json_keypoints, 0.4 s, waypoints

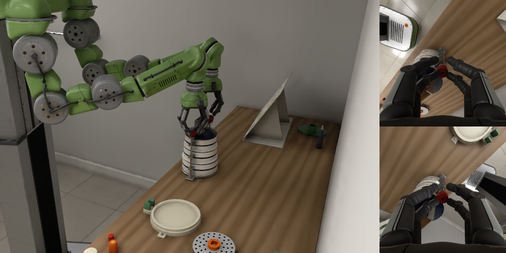R 544 -42 220, 0 0 -100, -94 -34 0, 15, tips 18 -16 147, 18 15 146, -18 16 147, -18 -16 146. L 602 154 219, 1 0 -100, 94 34 1, 15, tips 19 15 147, 18 -15 147, -18 -16 147, -18 16 147. Base. Camera 576 -1199 724, -4 92 -39, 100 5 3
{"right": {"points": [543.9, -41.8, 339.6, 559.8, -36.0, 219.6, 527.2, -47.6, 219.7], "thumb": [18.3, -15.6, 146.5], "index": [18.4, 15.0, 146.2], "middle": [-18.4, 15.6, 147.0], "ring": [-18.4, -15.8, 146.3]}, "left": {"points": [600.6, 154.1, 339.0, 617.9, 159.9, 219.2, 585.1, 148.1, 218.9], "thumb": [18.7, 15.5, 146.8], "index": [18.4, -15.3, 146.7], "middle": [-18.4, -15.6, 146.9], "ring": [-18.4, 15.6, 146.5]}, "base": [0.0, 0.0, 0.000]}

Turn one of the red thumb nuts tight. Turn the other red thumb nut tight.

{"right": {"points": [544.6, -40.6, 333.2, 560.6, -32.9, 213.3, 529.5, -48.5, 213.1], "thumb": [18.1, -15.3, 146.8], "index": [18.4, 15.3, 146.3], "middle": [-18.4, 15.6, 146.2], "ring": [-18.4, -15.5, 146.3]}, "left": {"points": [598.9, 153.0, 331.5, 614.6, 160.3, 211.5, 583.5, 144.9, 211.5], "thumb": [18.7, 16.2, 146.8], "index": [18.4, -15.2, 146.3], "middle": [-18.4, -14.9, 147.2], "ring": [-18.4, 16.2, 146.9]}}
